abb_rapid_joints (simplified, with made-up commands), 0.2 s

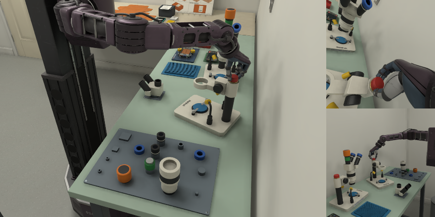R joints 94 32 -99 73 97 -47 -3, 625 -74 211, 0 0 -100, 73 69 0, 24, tips 9 21 104, 21 56 105, 6 58 105, -8 35 48, -18 34 44. Torso joints 691. Base. Camera 619 -914 651, -23 78 -59, 96 29 0
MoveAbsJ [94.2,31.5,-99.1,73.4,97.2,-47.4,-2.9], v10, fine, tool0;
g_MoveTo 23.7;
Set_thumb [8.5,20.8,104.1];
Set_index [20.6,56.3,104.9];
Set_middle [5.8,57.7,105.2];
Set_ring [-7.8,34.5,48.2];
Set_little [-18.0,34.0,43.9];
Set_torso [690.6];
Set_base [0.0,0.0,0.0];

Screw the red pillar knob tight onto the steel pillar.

MoveAbsJ [95.7,31.7,-101.5,75.7,92.4,-46.2,7.2], v50, fine, tool0;
g_MoveTo 9.0;
Set_thumb [19.0,51.7,91.1];
Set_index [18.1,42.5,100.2];
Set_middle [4.4,42.3,98.8];
Set_ring [-8.4,35.1,47.4];
Set_little [-17.7,34.1,43.8];
Set_base [-0.1,0.0,0.0];
